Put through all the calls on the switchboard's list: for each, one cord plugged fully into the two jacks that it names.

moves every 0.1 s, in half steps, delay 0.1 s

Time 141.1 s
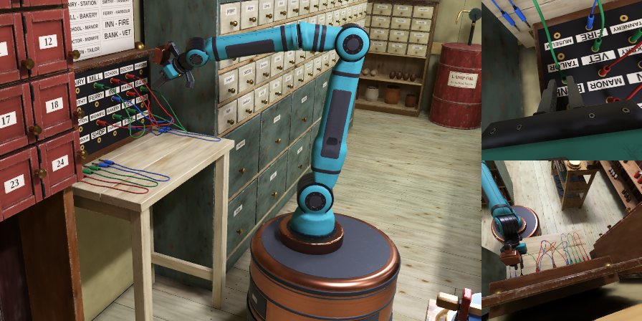C521 R423617733430564532458500409009

R573544568500496500500
R561576573500496500500
R549598570500496500500
R535618557500496500500
R525630544500496500500
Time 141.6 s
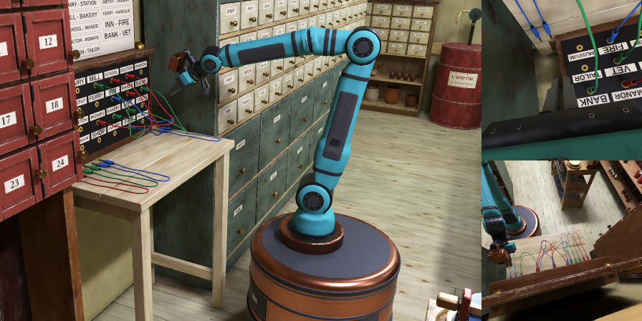C521 R435628745429564530461500408007

R517636530500496500500
R512636519500496500500
R506626510500496500500
R504610505
R494582502
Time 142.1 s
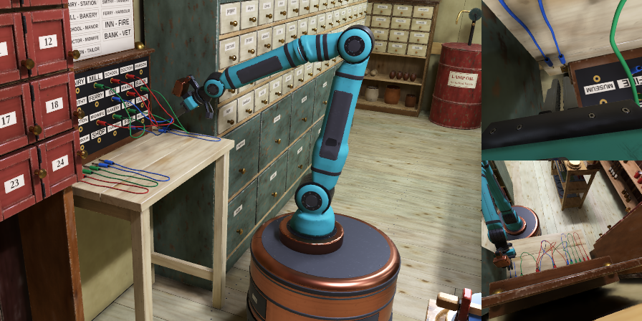C521 R438656751428564528464500407007

R485556499500498500500
R482530498
R484514498
R490502497
hold
